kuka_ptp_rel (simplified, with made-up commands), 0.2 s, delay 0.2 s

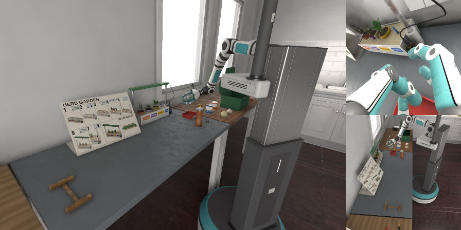R joints 2 75 80 -85 -63 -153, 691 201 149, 29 88 -38, -12 -36 -92, 52, tips 0 28 100, 25 -8 147, 22 29 147, -22 30 147, -25 -8 147. Torso joints 877. Base. Camera -679 843 547, 87 -35 -35, -36 -93 4

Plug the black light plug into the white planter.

PTP_REL {A1 0.01, A2 -0.47, A3 0.29, A4 -0.62, A5 0.50, A6 0.48}
GRIP(51.2)
